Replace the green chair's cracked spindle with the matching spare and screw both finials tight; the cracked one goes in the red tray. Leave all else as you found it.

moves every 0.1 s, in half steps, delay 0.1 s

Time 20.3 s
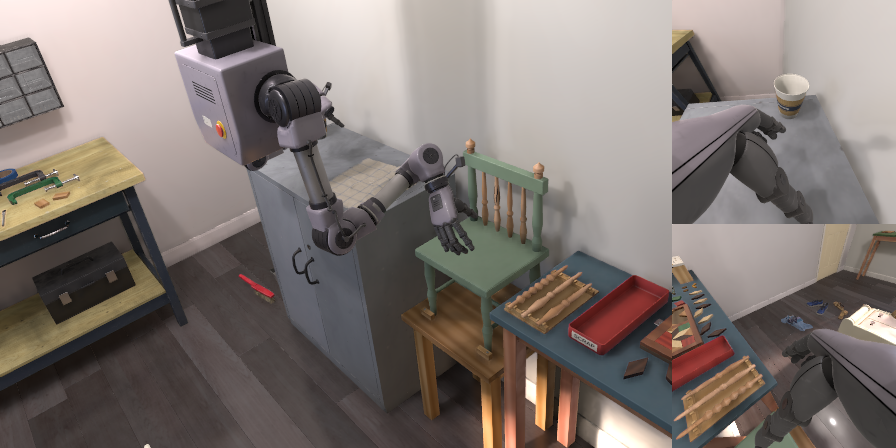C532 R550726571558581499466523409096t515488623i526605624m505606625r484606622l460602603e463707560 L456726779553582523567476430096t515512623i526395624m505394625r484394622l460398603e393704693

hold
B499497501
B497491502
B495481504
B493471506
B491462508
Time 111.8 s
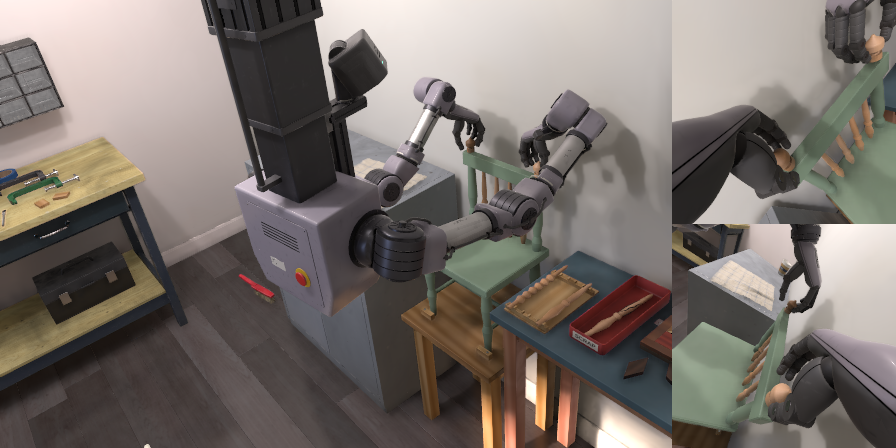C532 R601707611500600500462500592036t513518624i522569625m505570625r487570622l467572610e568697538 L566707658501600501404501471035t515476625i523429626m505422627r487427622l467428609e497705605

R500502460t500502500 L529506491i500499500r501509499
R527502481 L529504522m500501500r501508499
R544502504t499499500 L519498548m500499500r500503500
R554502515t500499500r501492499 L504498556r500499500
R557502517m500496500r501492499 L488500550
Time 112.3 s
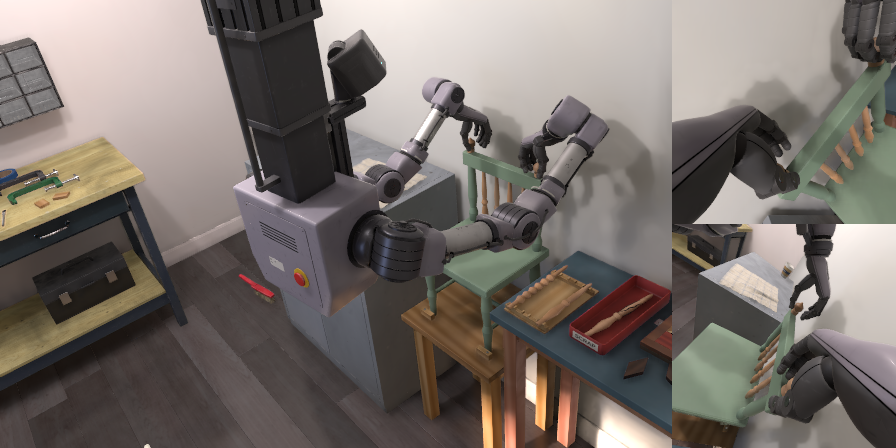C532 R601708606499600500461500592033t515524624i523570625m505574626r487576622l467572610e570700534 L572708659499600500404499472031t515477625i523429626m505431625r487431621l467428609e498699606

R533502529m500492499r500498500 L468500531t496495499
R503502542m500493499r500501500 L456500502t496492499
R471502530i499494499m500499499 L465504473t499497499
R453502502i500499500m500501500 L493502457
R449502477 L509504444t501501500i499508499
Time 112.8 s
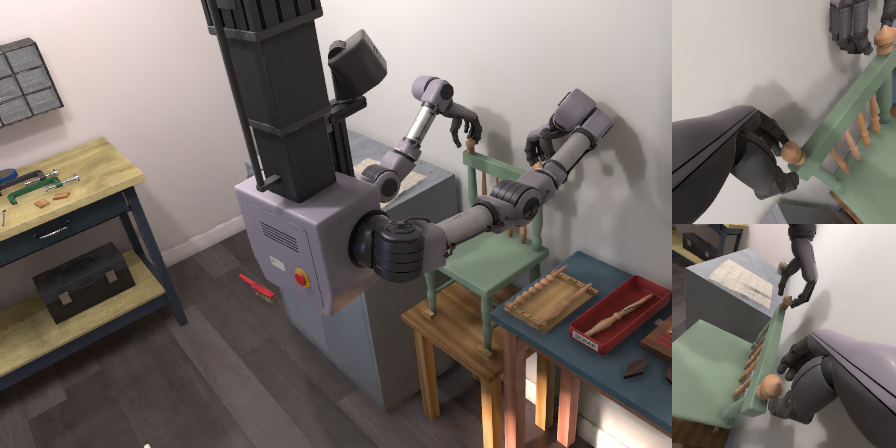C532 R606708614500600500462500592035t513520625i523570625m505569625r487570622l467572610e570689538 L565707663501600501404501472035t514476624i523422626m505430625r487429622l467428609e495704609

R449504461t504508499 L511506441i499508499
R471504457t502506499 L519506463i500502499m500509498
R500502460t500502500 L529506491r501509499
R526500483t499500500 L529504522i500499500m500501500r501508499
R544500504 L519498548r500502500
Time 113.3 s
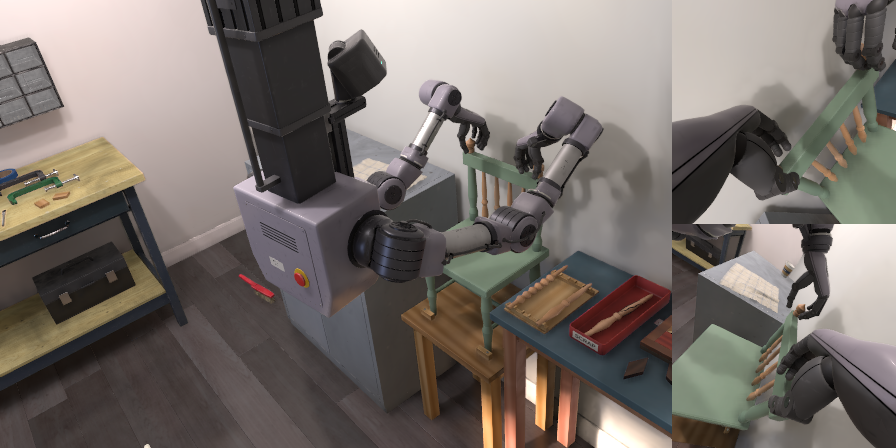C532 R597708605500600500462500592031t516524624i523570625m505570625r487574622l467572610e568703534 L570708654500600500404500472031t515477624i522431625m505431625r487428622l467428609e498704603

R555500513t500499500r501493499 L504498556m500499500
R557502517r501492499 L488500550m500499500r500498500
R532502530m500491498r500498500 L469500529
R503502542m500493498 L456500502t497492499
R472502529i500495499m500498500r500501500 L465504473t499497500
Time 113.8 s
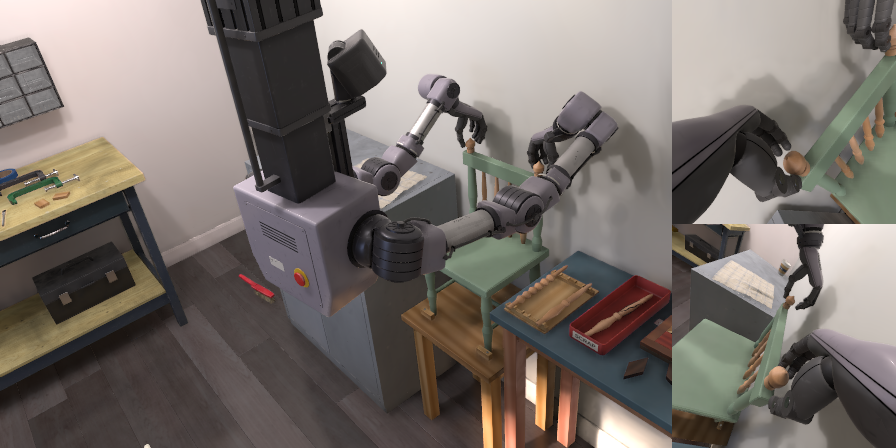C532 R608708610499600500461500592034t515523624i523574626m505571625r487569622l467572610e571689536 L568708666500600500404500472034t515479624i523430625m505430625r487429621l467428609e496699611

R452502503i500499500m500501501r500501500 L491504455t500499500i500501500
R449504477t502504500 L509504444i499508499
R449504461t504508500m500501500 L511506441i499508499m500506499
R471504457t502507500 L519506463t500501500i500502500m500509499
R498502459t500502500 L529506488i500499500r501509499
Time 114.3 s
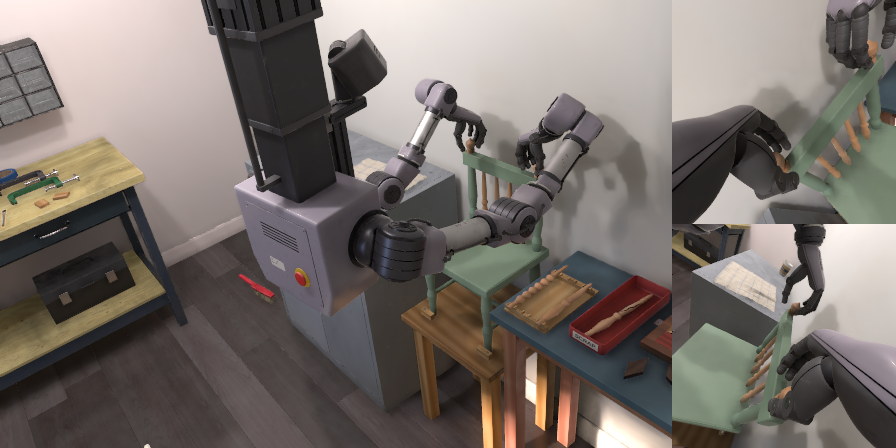C532 R598708609500600500462500592033t515522625i523570625m505570626r487570622l467572610e568701537 L567707655501600501404501472033t515476624i523430625m505426626r486422622l467428609e497706603

R525500480t499500500 L529504522m500501500r501508499
R544500504 L520500547m500499500r500503500
R541500520t500499500r501492499 L497498543r500499500
R526502528r501492499 L473498525
R511502520m500493499r500498499 L475500510
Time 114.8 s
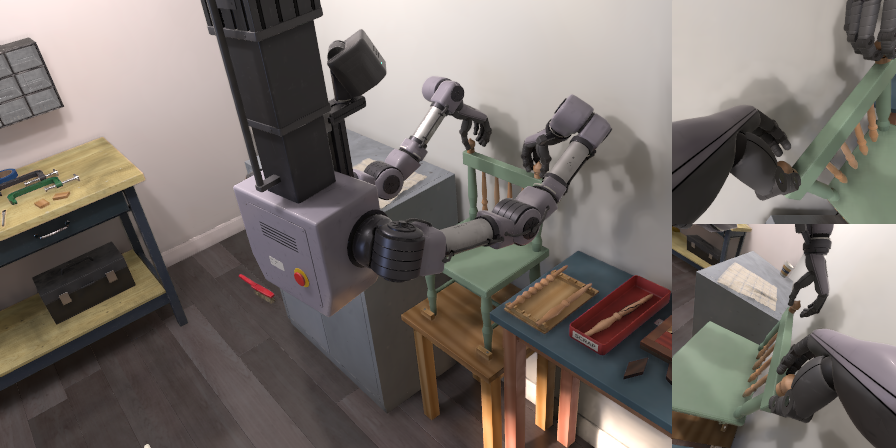C532 R603708607499600500461500592034t515524625i523570626m505576626r487572622l467572610e570697535 L571708661499600500404499472034t516479625i523429625m505430625r487431621l467428609e497699608

R504500511m500495499r500501500 L489500504t499498500
Rm500499500 Lt500499500
hold
Rm500501500
R502500491m500501500 L511500502
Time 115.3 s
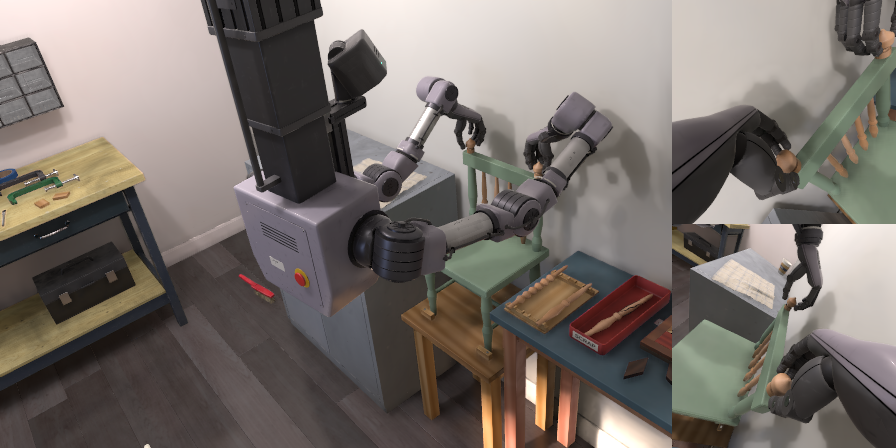C532 R605708610500600500462500592031t515523625i523570626m505570625r487571622l467572610e570694537 L568708662500600500404500472032t515477624i523429625m505430625r487429621l467428609e496702609

R504498483 L523500504
R516498487 L517500514
R527500497 L500500524
R518500519m500496499 L478502516t500493499
R499500538i499492499 L459502496t500493499
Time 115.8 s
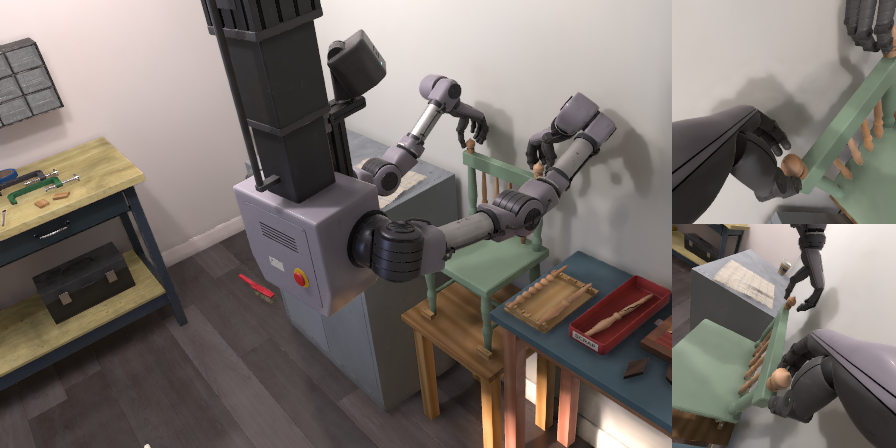C532 R607708609499600500461500592036t515523625i523576626m505572626r487571622l467572610e571692536 L570708665499600500404499472037t515482625i523429625m505430625r487429621l467428609e496697611

R471500530 L465502473t500497500
R452500506i500499500 L490502457t500500501
R449502477i500501500 L507504446t500501500i499509499
R449504461t504509499 L513504442t500501500i499508499m500507499
R473504458 L519506466i500502500m500509498
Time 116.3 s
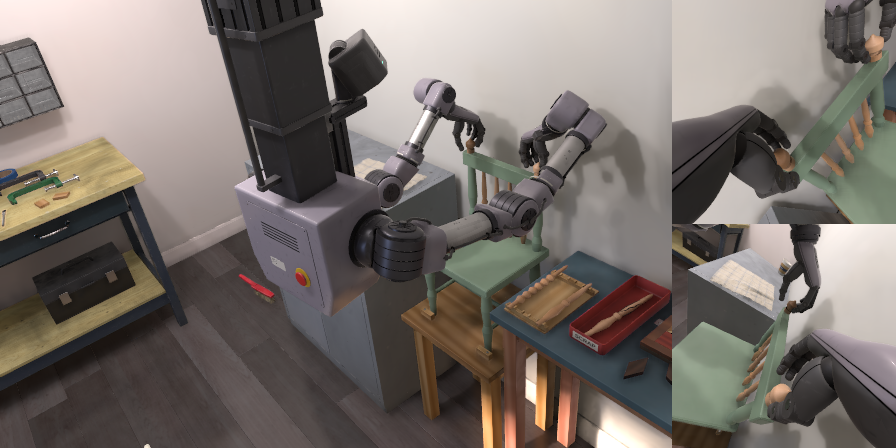C532 R601708611500600500462500592036t514519625i522569625m505570625r487571622l467572610e568697538 L566708658501600501404501472036t515476625i523429625m505422627r487426622l467428609e497705605

R498502459t500501500 L528506490m500505499r501509499
R525500480 L529502522i500498501m500501500r501508500
R544500504 L519498548i500499500m500499500r500503500
R556500514r501492499 L504498556r500499500
R557500517r501492499 L488500550
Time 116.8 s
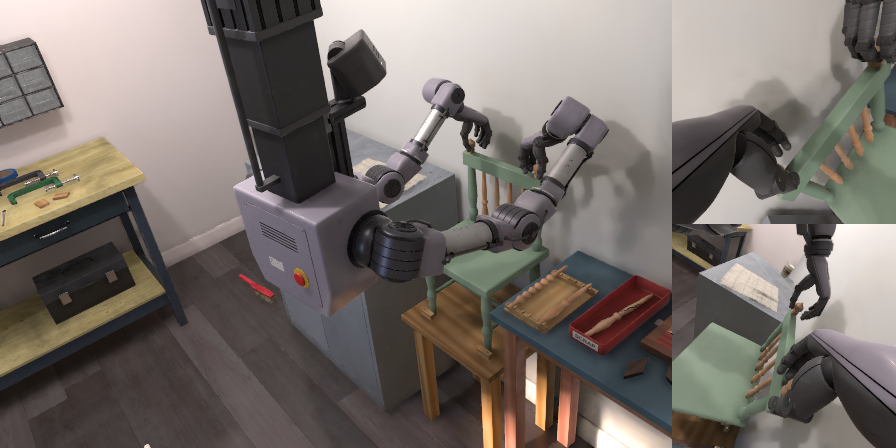C532 R601708606499600500461500592033t515523625i523570625m505573626r487576623l467572610e569700534 L572708659499600500404499472031t515477624i523430626m505431625r487431622l467428609e498700606

R533502529m500492499r500498499 L468502531
R503502542m500493499r500501500 L456500502t497492499
R471502530i500495499m500499500 L465502473t499497499
R452502503i500499500m500501500 L491502455
R449502477 L507504446t500501500i499508499
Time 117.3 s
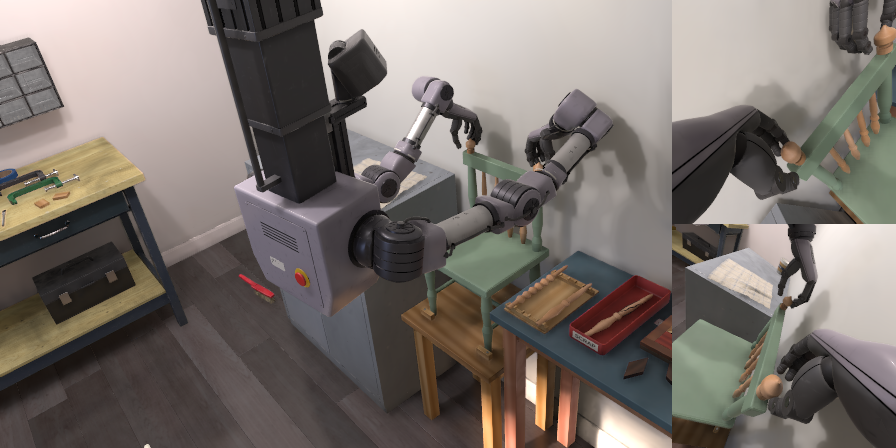C532 R606708614500600500462500592035t513520625i523570625m505569625r487570622l467572610e570689538 L565708663501600501404501472035t514476624i523422626m505430625r487429621l467428609e495704609

R449504461t504509499 L513506440i499509499
R471504457t503508499 L523506459i500503500m500510498
R500502457t501502500 L534506476i500499500m500512497
R528502474t500499500 L532504509t501500500i500498500m500506499r501508499
R544500504 L520500547m500500501r500503500
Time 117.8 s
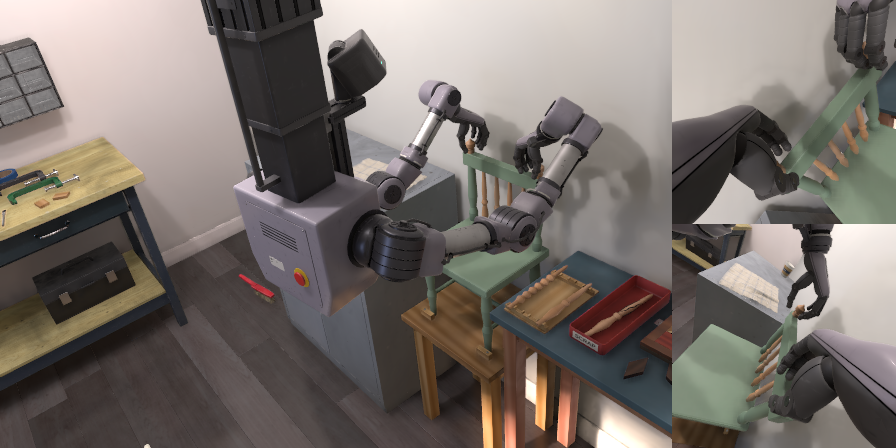C532 R598708605500600500462500592030t516525624i523570625m505570625r487574622l467572610e568704534 L570708654500600500404500471031t514477624i522431625m505430625r487427622l467428609e498704603

R554502517r501491499 L504498559m500498501r500501500
R557502517r501491499 L488498550r500499500
R533502529500500497500m500492498r500497499 L467500532501496498500t494498500m500499500
R508500546501498496500m500490498r500501500 L451498511501492498500t492497500
R477498533501494498500i499493499m500496499 L470500477500490500500t495497500
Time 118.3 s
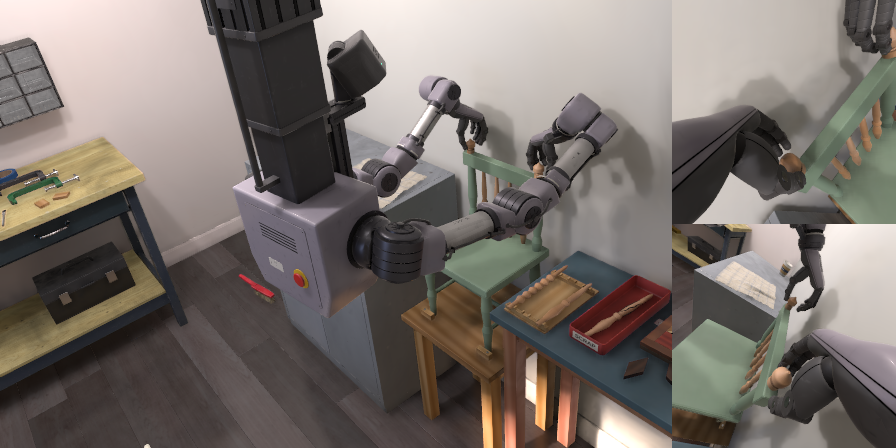C532 R607709609499600500460500592036t515523624i523576626m505573626r487569621l467572610e571690536 L568709665500600500404500470034t519479625i523429625m505430625r487430621l467428609e496699610

R455502500500492500500i500499499m500500501 L497502452500490500500t499499500
R450504472500490500500t502504500 L513504442499490502500i499507499
R451504455500490500500t506508500i500501500 L522506435496492502500i499509499
R475504449499492502500t506510500m500501500 L529508454499492502500m500508498
R505502457499492502500t501503500 L540506479497494500500i500501500m500511497
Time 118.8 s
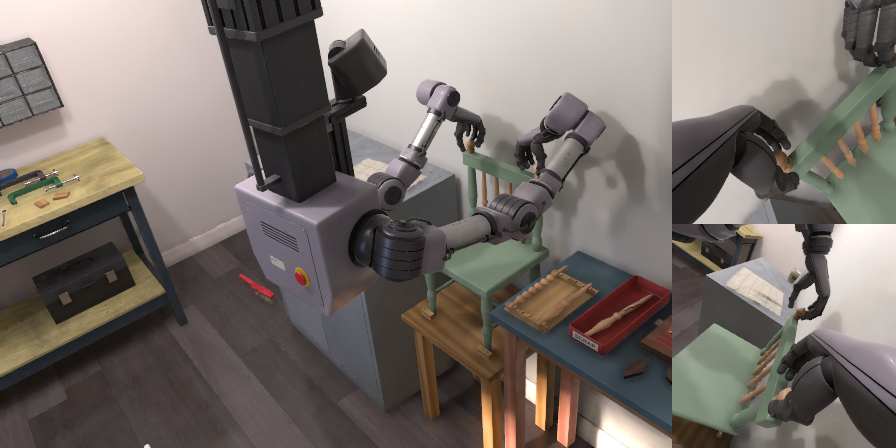C532 R598708609501600501453500588034t514521625i523570625m505570626r487571622l467572610e568699537 L567708657500600501409501459036t515476624i523430625m505421627r487426622l467428609e498706602

R531500479500490500500t499500500 L531502516499492502500i500499500m500504499r501507499
R542500510500490500500 L512500550500490500500m500500501
R539502528498492499500r501491499 L489498546501490498500m500498501r500501500
R527500534498494499500t500499500r501491498 L471498518500490500500r500499500
R519498527m500496499 L476498506
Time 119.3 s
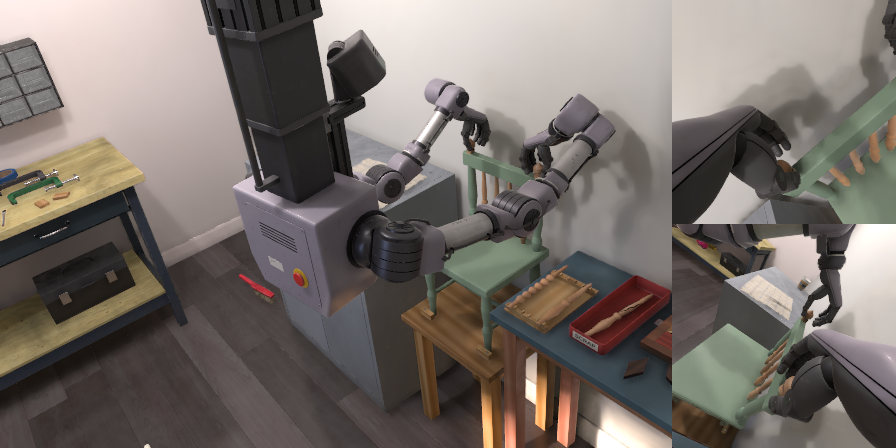C532 R603709606499600500444499583033t515524625i523570625m505574626r487573622l467572610e571691536 L571709661500600500412500452031t517477625i523430625m505430626r487430621l467428609e499701604

Rr500501500 L490498502500498500500t499500500
R499502502r500502501
Rt500502500m500499500r500501501l500499500 Lt500499500m500501500l500501500
Rt500505500i500496500m500496500r500496500l501496500 Lt500495500i500503501m500505500r500504500l501504500
Rt500506500m500495500r500495500 Ll501505500
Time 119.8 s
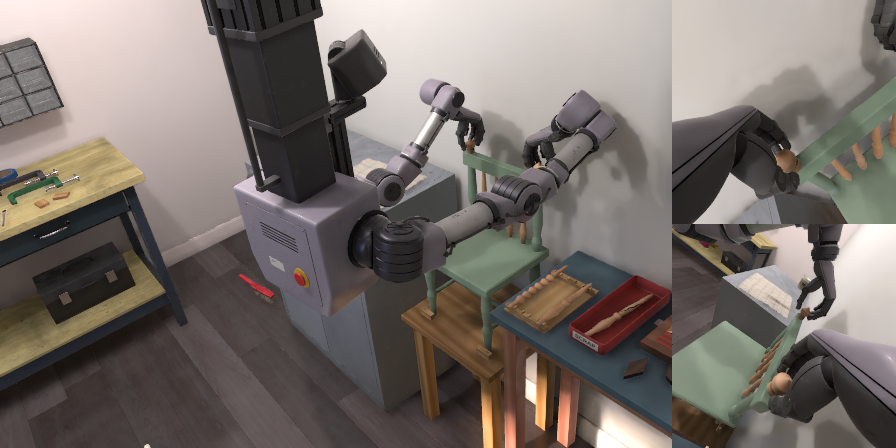C532 R605709610500600500444500583032t515523625i523570625m505570625r487571622l467572610e571685538 L568708662500600500414500449032t515476625i523430625m505430625r487429621l467428609e498703604

Rt500506500i500496500m500495500r500495500l501495500 Lt500495500i500505500m500505500r500504500l501505500
Rt500502500i500501500m500501500r500495500l501495500 Lt500495500m500501500r500504500l501505500
Rt501513496i500494498m500497498 Lt501488497i499508498m500504498r501506500l501506500
Rt503529489i499485496m500492497 Lt503472489i499516495m500508496
Rt505540480i498477492m500487495l500499500 Lt505460480i498523491m500513495r500504500
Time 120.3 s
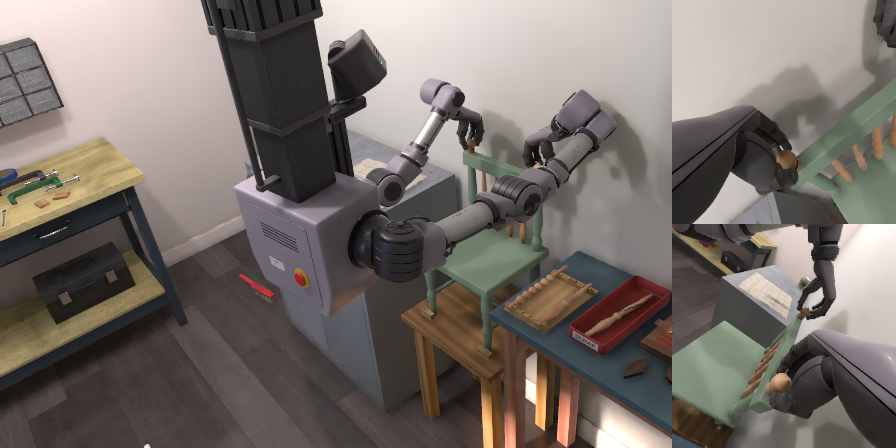C532 R605709610500600500444500583024t515529625i522568625m505568625r488563622l468564610e571685538 L568708662500600500414500449023t515472625i522433626m505433626r488436621l468436609e498703604

Rm500487495 Lt504465484i498521493m500512496
Rt506538481i498477492m500486495r500499500l500498500 Lt504471488i499518494m500511496
Lt505468485i498520493m500512495
Lt505464482i498522492m500513495
Lt506462481i498523491m500514495
hold
R497500503501510498500 L502500501500512500500
